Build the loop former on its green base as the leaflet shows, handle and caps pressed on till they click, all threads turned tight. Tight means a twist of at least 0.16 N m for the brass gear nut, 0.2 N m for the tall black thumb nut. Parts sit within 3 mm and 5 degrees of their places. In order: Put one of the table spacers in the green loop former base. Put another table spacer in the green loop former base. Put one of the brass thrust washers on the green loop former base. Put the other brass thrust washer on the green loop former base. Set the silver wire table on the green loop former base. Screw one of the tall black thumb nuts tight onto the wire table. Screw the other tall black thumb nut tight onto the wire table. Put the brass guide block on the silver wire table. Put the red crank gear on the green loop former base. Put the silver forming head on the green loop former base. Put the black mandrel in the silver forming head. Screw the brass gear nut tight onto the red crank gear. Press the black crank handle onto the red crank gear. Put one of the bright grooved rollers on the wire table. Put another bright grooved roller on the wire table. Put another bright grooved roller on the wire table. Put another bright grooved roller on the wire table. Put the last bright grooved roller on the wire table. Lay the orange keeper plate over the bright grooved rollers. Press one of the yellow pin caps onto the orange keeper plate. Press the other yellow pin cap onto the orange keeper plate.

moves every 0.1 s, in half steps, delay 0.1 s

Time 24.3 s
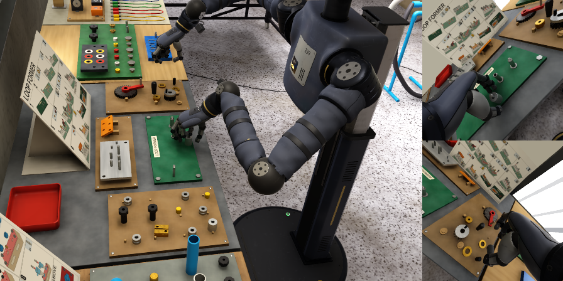C537 R473693622500600500407500463025t516519607i516575608m506544574r490540567l479539559e553636688 L497715538498600502600502494040t515481625i524426626m506426625r490459562l478461556e548683460

Lr500500502
hold
L500496500500498500500r500501501l501500501
L500482500498498499500r500501501
L502466496497500497500e480478500
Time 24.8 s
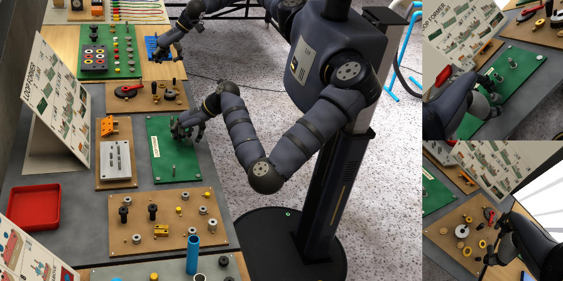C537 R473693622500600500407500463025t516519607i516575608m506544574r490540567l479539559e553636688 L497715538498600502600502494040t515481625i524426626m506425626r490459565l478461558e548683460

L507458468497502497500r500500501l500500501
L514460432
L520472407500504500500
L525488395
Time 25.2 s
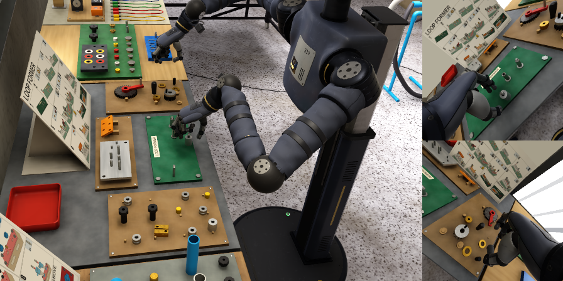C537 R472694623500600500407500463025t516519607i516575608m506544574r490540567l479539559e553636688 L499707531500600500600500494041t515481625i524425626m506425626r490460566l479461559e548678454

L527498392
L524500393499502497500e589460414
L524500393499504497500e595450421
L524498393500504500500e601446428
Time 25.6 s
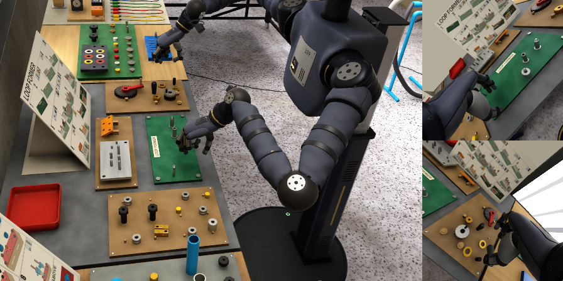C537 R473693622500600500407499463025t516519607i516575608m506544574r490540567l479539559e553636688 L504706509500600500600500492041t515481625i524425626m506425626r490460566l479461560e565671435

L527500392e602440439
L525500391500502500500e605438449
L524500393500504500500
L524500393500504500500
